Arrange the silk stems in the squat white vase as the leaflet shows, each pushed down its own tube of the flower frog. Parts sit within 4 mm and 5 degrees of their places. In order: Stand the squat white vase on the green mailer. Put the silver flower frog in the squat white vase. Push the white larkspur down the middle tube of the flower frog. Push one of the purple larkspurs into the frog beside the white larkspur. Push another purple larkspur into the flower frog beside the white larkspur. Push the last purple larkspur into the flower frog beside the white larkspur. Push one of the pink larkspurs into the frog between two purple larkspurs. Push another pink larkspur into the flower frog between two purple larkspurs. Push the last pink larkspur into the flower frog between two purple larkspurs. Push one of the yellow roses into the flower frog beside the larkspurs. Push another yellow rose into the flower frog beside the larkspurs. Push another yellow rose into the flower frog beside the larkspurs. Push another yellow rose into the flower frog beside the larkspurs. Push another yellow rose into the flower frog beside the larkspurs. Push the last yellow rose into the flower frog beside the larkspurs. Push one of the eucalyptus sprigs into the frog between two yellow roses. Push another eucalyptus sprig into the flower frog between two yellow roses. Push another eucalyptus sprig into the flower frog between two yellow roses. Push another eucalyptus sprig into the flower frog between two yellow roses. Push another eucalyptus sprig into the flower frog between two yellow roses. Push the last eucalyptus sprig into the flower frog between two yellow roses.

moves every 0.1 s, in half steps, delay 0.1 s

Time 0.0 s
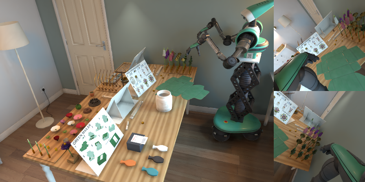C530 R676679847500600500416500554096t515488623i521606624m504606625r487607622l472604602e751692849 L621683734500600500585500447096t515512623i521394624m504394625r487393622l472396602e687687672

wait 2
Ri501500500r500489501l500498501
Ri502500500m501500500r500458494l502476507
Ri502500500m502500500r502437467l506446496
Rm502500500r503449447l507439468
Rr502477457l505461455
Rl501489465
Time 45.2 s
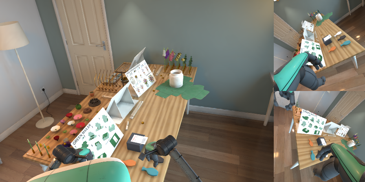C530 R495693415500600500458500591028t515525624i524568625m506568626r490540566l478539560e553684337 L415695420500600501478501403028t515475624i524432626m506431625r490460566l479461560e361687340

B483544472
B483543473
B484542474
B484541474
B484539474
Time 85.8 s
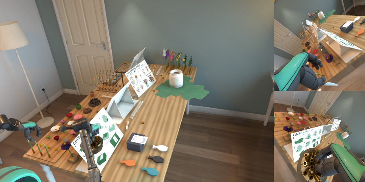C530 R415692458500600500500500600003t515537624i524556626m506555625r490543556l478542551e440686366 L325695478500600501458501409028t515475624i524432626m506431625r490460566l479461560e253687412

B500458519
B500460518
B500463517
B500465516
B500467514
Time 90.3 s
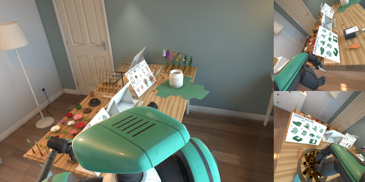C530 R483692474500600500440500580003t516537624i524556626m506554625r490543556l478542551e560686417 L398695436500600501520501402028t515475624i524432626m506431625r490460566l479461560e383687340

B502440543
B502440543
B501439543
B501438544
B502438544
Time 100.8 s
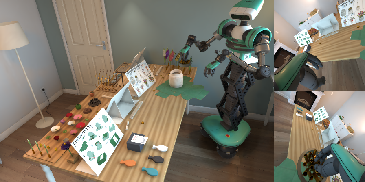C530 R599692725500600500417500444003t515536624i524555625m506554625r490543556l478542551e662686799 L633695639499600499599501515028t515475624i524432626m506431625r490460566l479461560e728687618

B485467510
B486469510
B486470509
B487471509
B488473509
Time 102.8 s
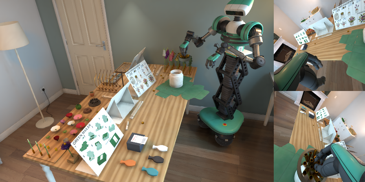C530 R605692759500600500423500437003t516537624i524555625m506554625r490543556l478542551e661686837 L646695677500600499597501524028t515475624i524432626m506431625r490460566l479461560e742687662

hold
hold
hold
hold
hold
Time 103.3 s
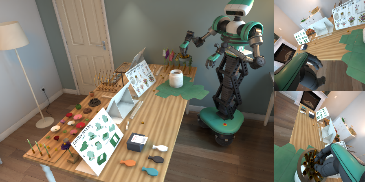C530 R605692759500600500423500437003t516537624i524555625m506554625r490543556l478542551e661686837 L646695677500600500597501524028t515475624i524432626m506431625r490460566l479461560e742687662

R493496511498500500500 L511506487
R483500519496498500500 L524512470500498500500
R474528530496498500500 L536520451500492500500
R465558539494498500500t500509497m500495498 L545528436502488500500
R457578541496498502500 L551532432502488500500
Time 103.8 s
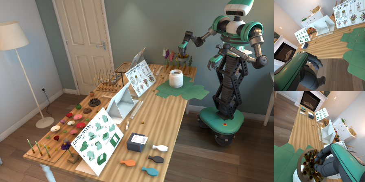C530 R600696764500600498423499436003t516537624i524555625m506554625r490543556l478542551e664687842 L652699669500600500596500528028t515475624i524432626m506431625r490460566l479461560e754686661

R455584537498500504500 L547532436500488500500
R456584531500500506500 L536524451498492498500
R460580525 L524516466498496498500
R473570516500500504500 L511508483
R486558507 L504502494
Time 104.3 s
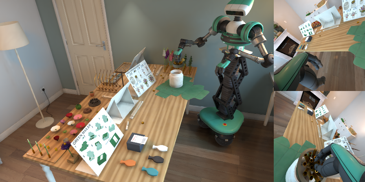C530 R589718773498600497424496435003t516537624i524555625m507554625r490543556l478542551e669690844 L662705656500600500594500535028t515475624i524432626m506431625r490460566l479461560e766685661

R494544502
R498530500500500502500
R502522500
R502516500
R500508500
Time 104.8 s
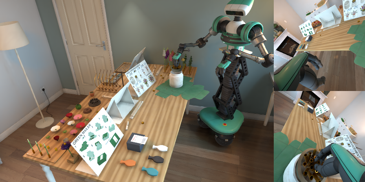C530 R587728773496600497424495435003t516537624i524555625m507554625r490543556l478542551e671691844 L662705655500600500594500535028t515475624i524432626m506431625r490460566l479461560e766685661

hold
hold
hold
hold
hold
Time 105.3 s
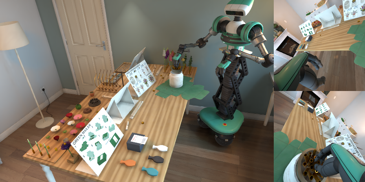C530 R587729773496600497424495435003t516537624i524555625m507554625r490543556l478542551e671692844 L662705655500600500594500535028t515475624i524432626m506431625r490460566l479461560e766685661

R502496500
hold
hold
hold
R498500500
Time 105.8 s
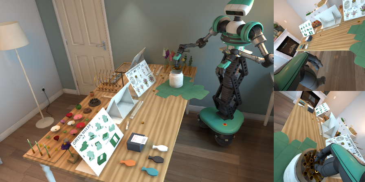C530 R588729773496600497424495435003t516537624i524555625m507554625r490543556l478542551e671692844 L662705655500600500594500535028t515475624i524432626m506431625r490460566l479461560e766685661

R498502498500502502500
R496506498500504504500
R496508500500506504500
R498508500
R500508500500504502500
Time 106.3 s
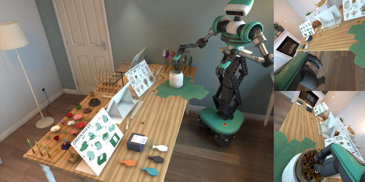C530 R586731773494600497422493438003t516537624i524555625m507554625r490543556l478542551e672692843 L662705655500600500594500535028t515475624i524432626m506431625r490460566l479461560e766685661

R500508500
R500508500
R500508500
R500510500
R500508498
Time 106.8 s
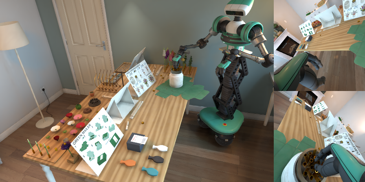C530 R586733773493600497421493439003t516537624i524555625m507554625r490543556l478542551e673693843 L662705655500600500594500535028t515475624i524432626m506431625r490460566l479461560e766685661

R502508498
R502508500
R500508500
R500508500
R500508500
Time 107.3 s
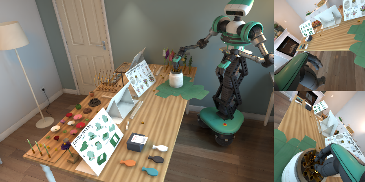C530 R586736773493600497421493438003t516537624i524555625m507554625r490543556l478542551e673694842 L662705655500600500594500535028t515475624i524432626m506431625r490460566l479461560e766685661

R500508500
R500508500
R500508500
R500508500
R500508502
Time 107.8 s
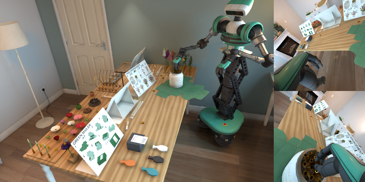C530 R586739773493600497422493438003t516537624i524555625m507554625r490543556l478542551e674694842 L662705655500600500594500535028t515475624i524432626m506431625r490460566l479461560e766685661

R500508502
R500506500
hold
R502500500
L500500500
hold
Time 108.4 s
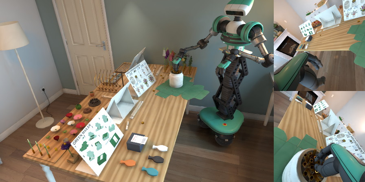C530 R586741773493600497421493439003t515537624i524555625m507554625r490543556l478542551e674694841 L662705655500600500594500535028t515475624i524432626m506431625r490460566l479461560e766685661

R500502500t500505499i500498500m499497499
Rt500501500i500499500m500499500
R500502500t500499500i500501500m500501500
Rt500498500i500502500m501502500
Rt500498500i500503500m500503500
Rt500497500i500503500m500503500
Rt500490500i500508500m500511500r500499504l500499503
Rt499489500i500509500m500509500r500499503
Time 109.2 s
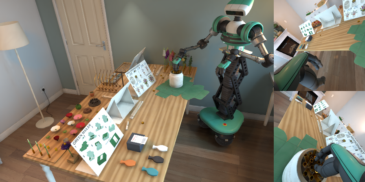C530 R586741773493600497421493439007t516535624i524558626m507557626r490543556l478542551e674694841 L662705655500600500594500535028t515475624i524432626m506431625r490460566l479461560e766685661

Rt499488501i500510500m500506500r500498507l501498506
R500502500t499491501r500500504
Rt499492501i499500500r500501504l500500503
R500494502r500500502l500500502
R500474502t500501500i500499500r500498503l500500502
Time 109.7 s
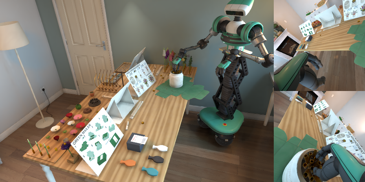C530 R586741773493600497421493439028t515523624i524568625m507566625r490542563l479540557e674694841 L662705655500600500594500535028t515475624i524432626m506431625r490460566l479461560e766685661

R498452506t500505500m500499500r500498502l501499502
R494430521502504498500t501510499i500498500m500497499r500499500l501500500
R487424541502506496500r500500498l501500499
R477436570500508496500t500500499i500503500m500504500r500500499
R469452591500510494500t500489500i500511500m500512500r500500501l500500501
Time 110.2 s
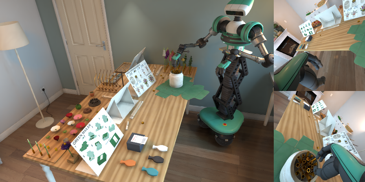C530 R584726779494600498419494441019t516530624i524565625m507563625r490540564l479539558e671690847 L662705655500600500594500535028t515475624i524432626m506431625r490460566l479461560e766685661

R465460599502510494500t499485501i500514500m500515501
R465464599502510496500
R467466599502510496500
R469466599502510496500
R471464598502510496500
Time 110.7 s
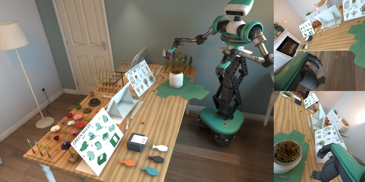C530 R576716804498600499414498448048t515515625i524579625m507579626r490540566l479539560e670683855 L662705655500600500594500535028t515475624i524432626m506431625r490460566l479461560e766685661

R473462600502510496500
R476462602502510498500
R480462602500512500500
R484462602500512500500
R488460601502510500500
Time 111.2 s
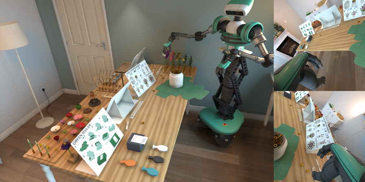C530 R568706831500600500410500457049t515515625i524579625m507579626r490540566l479539560e668675862 L662705655500600500594500535028t515475624i524432626m506431625r490460566l479461560e766685661

R488460601502510500500
R489464599500510500500
R491470597500510500500
R492480585500508500500
R494496559500508500500
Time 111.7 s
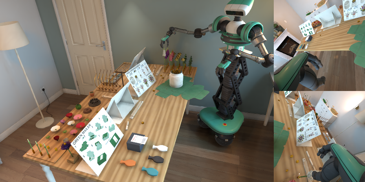C530 R565696858501600500406501466049t515515625i524579625m507579626r490540566l479539560e667667867 L662705655500600500594500535028t515475624i524432626m506431625r490460566l479461560e766685661

R497508534 L500500500
hold
hold
hold
hold
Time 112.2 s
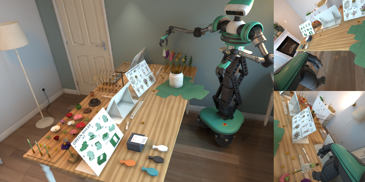C530 R564696867501600500405501470049t515515625i524579625m507579626r490540566l479539560e666665868 L662705655500600500594500535028t515475624i524432626m506431625r490460566l479461560e766685661

R502516502
R504534504502502500500
R504552504
R502560502
R502564500
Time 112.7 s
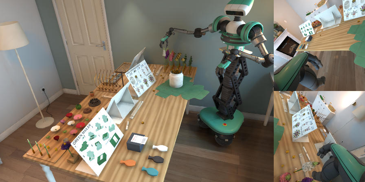C530 R564703868501600501404501470049t515515625i524579625m507579626r490540566l479539560e668667868 L662705655500600500594500535028t515475624i524432626m506431625r490460566l479461560e766685661

R500562500t500505500i500497500m500496500
R500550500t500507500i500495500m500494500
R500538500i500495500
R502520500t500505500i500495500m500494500
Rt500505500i500495500m500494500
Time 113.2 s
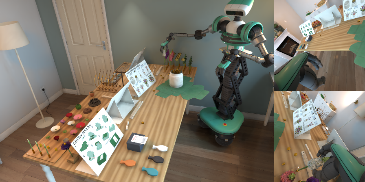C530 R564718868501600501404501471038t515521625i524574625m507573626r490540566l479539560e669672865 L662705655500600500594500535028t515475624i524432626m506431625r490460566l479461560e766685661

R500498500i500495500m500494500
Rt500505500i500495500m500494500
Rt500505500i500495500m500494500
Rt500501500i500495500m500499500
Ri500497500
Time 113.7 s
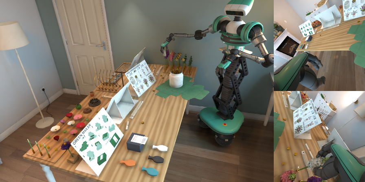C530 R564718868501600501404501470026t515526625i524567626m507566626r490540566l479539560e669672865 L662705655500600500594500535028t515475624i524432626m506431625r490460566l479461560e766685661

Rt501510498i499497499m499495498r500500499l500500499
Rt502519495i499494498m499491496r500500497l500500497
R500498500l501500497
R500484500i499493498m500491497r500500497
R500466500i499492498r500500497l501501498
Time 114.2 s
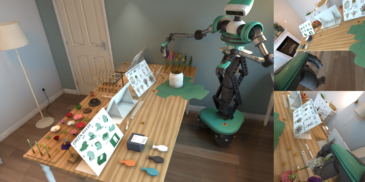C530 R564718868501600501404501470023t515527625i524566625m506565625r490540563l479539557e669672865 L662705655500600500594500535028t515475624i524432626m506431625r490460566l479461560e766685661

R500452500t500516495l501501498
R500446500r500500497l500500498
R500450500r500501497l500500498
R500462500
R500478500t501516496r500501498l500501498
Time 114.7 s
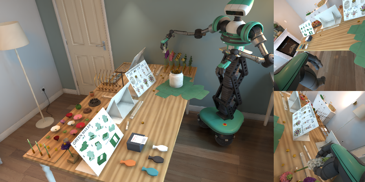C530 R564706868501600501404501471023t515527624i524566625m506565626r490540559l479540554e668669867 L662705655500600500594500535028t515475624i524432626m506431625r490460566l479461560e766685661

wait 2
Rr500501498l500501499
hold
R500500500
Rr500502499l500500499
hold
R500500500
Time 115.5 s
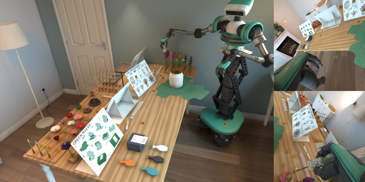C530 R564704868501600501404501471023t515527624i524566625m506565626r490543555l478542551e668668867 L662705655500600500594500535028t515475624i524432626m506431625r490460566l479461560e766685661

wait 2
R501482492500498500500
R502464478500496500500
R502450452500496500500
R504446425502494498500
R507448409502494498500t500517495
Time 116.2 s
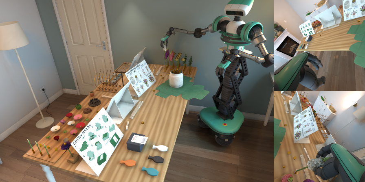C530 R565696860501600501405501468023t515527624i524566625m506565626r490544555l478542551e667667867 L662705655500600500594500535028t515475624i524432626m506431625r490460566l479461560e766685661

R509454401500494498500t501520494i499491497m500490496
R510458397500492498500t501522493i498490497m500489495
R512456397500492498500m500488495
R516456398500492500500
R519456400500492500500
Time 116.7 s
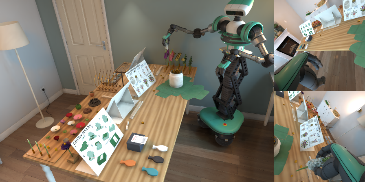C530 R568685836502600503407503462023t515527624i524566625m507565626r490544555l478542551e664667864 L662705655500600500594500535028t515475624i524432626m506431625r490460566l479461560e766685661

R523456400500494500500
R525456400500494502500
R527456402498494502500
R529458402498494502500
R531460399498494502500
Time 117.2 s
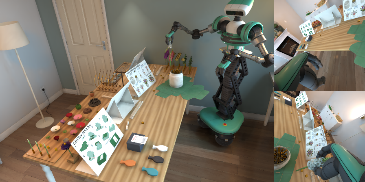C530 R574674809501600503410502457023t515527624i523566625m507564626r490544555l478542551e657667856 L662705655500600500594500535028t515475624i524432626m506431625r490460566l479461560e766685661

R531462401498494502500
R531466403
R531474409500496500500
R526484424500494500500
R520494440498496500500t501519494i499491497m499490496
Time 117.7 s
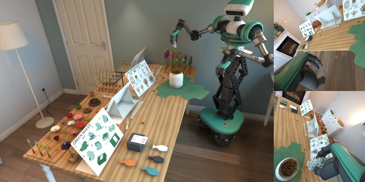C530 R584664780499600502412500452023t515527624i523566625m507564626r490544555l478542551e649666841 L662705655500600500594500535028t515475624i524432626m506431625r490460566l479461560e766685661

R511508463498498502500t501517495i499493498m499491497
R507520481t501516496
R504524494500498500500
R500520500
hold
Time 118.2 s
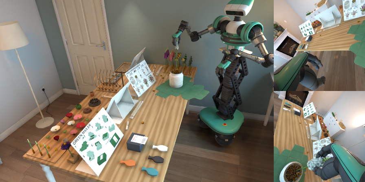C530 R586668773498600502413499451023t515527624i524566625m506564626r490544555l478542551e649669839 L662705655500600500594500535028t515475624i524432626m506431625r490460566l479461560e766685661

hold
hold
hold
R500504502
R500508504
R500510506
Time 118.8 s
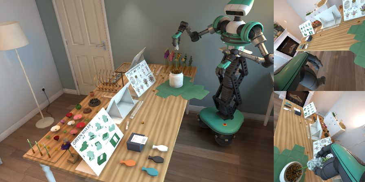C530 R586669773498600501413499450023t515527625i523566625m506564626r490544555l478542551e650669839 L662705655500600500594500535028t515475624i524432626m506431625r490460566l479461560e766685661

R500510506
R500510504
R500508500
R500508500
R502508500
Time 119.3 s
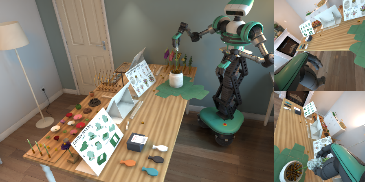C530 R586672774498600501413499451023t515527625i523566625m506564626r490544555l478542551e651670840 L662705655500600500594500535028t515475624i524432626m506431625r490460566l479461560e766685661

R502508500
R500506500
R500508498
R500510498
R500510498
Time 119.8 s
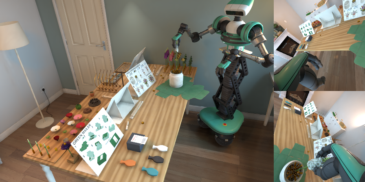C530 R586674774498600502413499450023t515527625i523566625m506564626r490544555l478542551e651671841 L662705655500600500594500535028t515475624i524432626m506431625r490460566l479461560e766685661

R500510498
R500510500502500500500
R500510500
R500508498
R500510498
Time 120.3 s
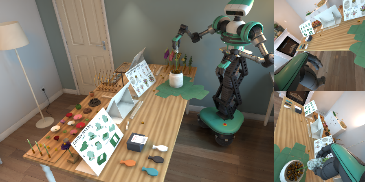C530 R586677774499600502413500450023t515527625i523566625m506564626r490544555l478542551e652672841 L662705655500600500594500535028t515475624i524432626m506431625r490460566l479461560e766685661

R500510498
R500510500
R502510500
R502510500
R500510498
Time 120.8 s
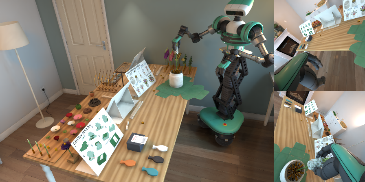C530 R586680773499600502413500450023t515527625i523566625m506564626r490544555l478542551e653674841 L662705655500600500594500535028t515475624i524432626m506431625r490460566l479461560e766685661

R500510498
R500510500502500500500
R500510500
R500510500
R500510500
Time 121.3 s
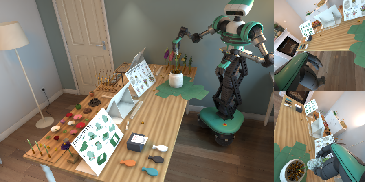C530 R586683773498600503413500450023t515527625i523566625m506564626r490544555l478542551e654675841 L662705655500600500594500535028t515475624i524432626m506431625r490460566l479461560e766685661

R500510502
R500510502
hold
R500498500t500519495i499492498
hold
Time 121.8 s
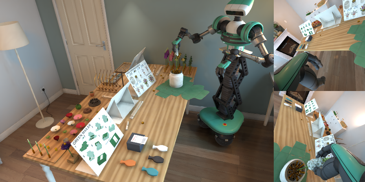C530 R586685773498600503413500450023t515527625i523566625m506564626r490544555l478542551e654675842 L662705655500600500594500535028t515475624i524432626m506431625r490460566l479461560e766685661

Rm500490496
R500500500
hold
hold
R500500506t501516495i499493498m500491496
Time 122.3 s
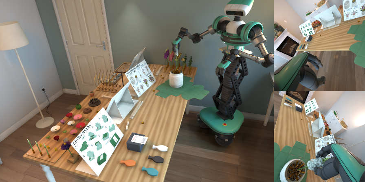C530 R586685773498600503413500450023t514527625i524566625m506565626r490544555l478542551e654675842 L662705655500600500594500535028t515475624i524432626m506431625r490460566l479461560e766685661

R501500510t500512497i499495499m500493498
R501502508t500504499i500498499m500498499
Rt500499500i500501500m500501500
Rt500499500i500501500m500501500
Rt500499500i500502500m500502500
